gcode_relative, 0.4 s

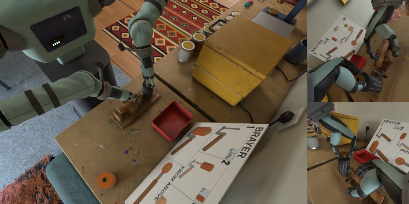R 434 42 100, -27 46 -84, 92 38 -9, 40, tips 13 13 104, 18 65 105, 4 65 105. L 457 129 120, -1 0 -100, -93 36 1, 18, tips 13 -24 104, 18 -52 105, 3 -57 104. Base. Camera 735 -134 644, -32 36 -88, 70 71 4

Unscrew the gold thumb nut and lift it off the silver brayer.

T1 G91 G1 X0.0 Y-0.3 Z0.0 A0.0 B0.0 C0.0 S39.9
T2 G91 G1 X0.9 Y-0.5 Z0.2 A0.3 B-0.2 C47.5 S3.6
